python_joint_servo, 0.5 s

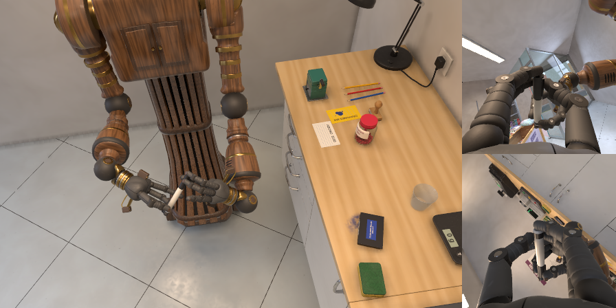R joints 1 -5 101 60 -61 155, 583 -29 157, 57 78 -26, -64 22 -74, 12, tips 0 -16 144, 23 1 143, 0 13 147, -23 77 145. L joints 24 -2 45 126 -106 -48, 538 42 217, -7 -75 65, -85 -30 -43, 11, tips 0 14 144, 23 -2 144, 0 -15 147, -23 -83 144. Torso joints 917. Camera 1206 167 1165, -62 2 -79, 12 99 -7
right.servo_j([0.024, -0.081, 1.769, 1.046, -1.062, 2.698])
right.gripper.move(0.012)
right.move_thumb(0.000, -0.016, 0.144)
right.move_index(0.023, 0.001, 0.143)
right.move_middle(0.000, 0.013, 0.147)
right.move_ring(-0.023, 0.077, 0.145)
left.servo_j([0.420, -0.031, 0.790, 2.206, -1.850, -0.846])
left.gripper.move(0.011)
left.move_thumb(0.000, 0.014, 0.144)
left.move_index(0.023, -0.002, 0.144)
left.move_middle(0.000, -0.015, 0.147)
left.move_ring(-0.023, -0.083, 0.144)
torso.move(0.917)

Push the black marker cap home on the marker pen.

right.servo_j([0.015, -0.101, 1.796, 1.026, -1.076, 2.710])
right.gripper.move(0.000)
right.move_thumb(0.000, -0.008, 0.141)
right.move_index(0.023, 0.000, 0.143)
right.move_middle(0.000, 0.002, 0.142)
right.move_ring(-0.023, 0.078, 0.145)
left.servo_j([0.439, -0.037, 0.746, 2.194, -1.857, -0.869])
left.gripper.move(0.000)
left.move_thumb(0.000, 0.006, 0.141)
left.move_index(0.023, 0.001, 0.143)
left.move_middle(0.000, -0.004, 0.143)
left.move_ring(-0.023, -0.088, 0.140)
